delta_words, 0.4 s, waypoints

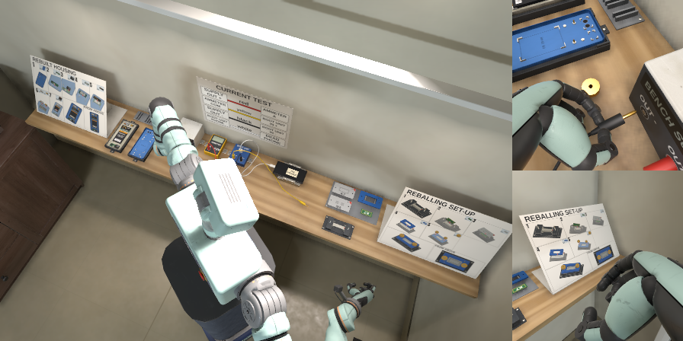R 370 1327 271, 2 72 69, 100 -5 2, 14, tips 14 21 90, 14 58 92, 6 36 63. L -370 1575 957, 54 78 33, 84 -47 -27, 2, tips 17 -28 90, 18 -47 92, 5 -38 53. Base. Camera 1592, 1 88 47, 100 -1 0

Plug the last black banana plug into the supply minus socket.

R right 0 open 1t500500500i500500501m500500500 L right 1 up 1 near 1 close 2t501490495i499509495m500500500 B500500500
